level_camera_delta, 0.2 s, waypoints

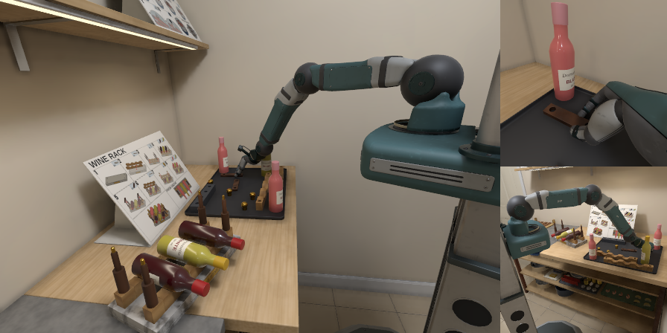R -86 445 1150, -59 81 -1, -1 0 100, 9, tips 16 29 124, 16 63 126, 6 44 68. Base. Camera 462, -1 34 94, 100 4 0

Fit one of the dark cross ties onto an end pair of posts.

R500495500500500500491t500513497i501488497m500500497
